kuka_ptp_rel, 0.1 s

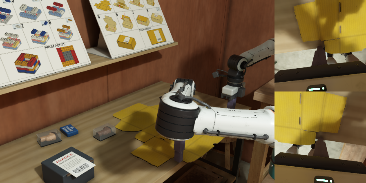R joints 109 43 -111 118 -81 77 -109, 392 -168 23, 0 0 -100, 1 -100 0, 0. L joints 107 54 -108 120 96 -81 64, 391 223 23, 1 0 -100, 1 -100 0, 0. Torso joints 330. Base. Camera -82 975 618, 62 -69 -37, -74 -67 1

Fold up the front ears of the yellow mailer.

R: PTP_REL {A1 -0.24, A2 -0.06, A3 -0.12, A4 0.09, A5 -0.30, A6 -0.21, A7 0.19}
L: PTP_REL {A1 -0.17, A2 -0.02, A3 -0.09, A4 0.11, A5 -0.21, A6 0.15, A7 0.15}
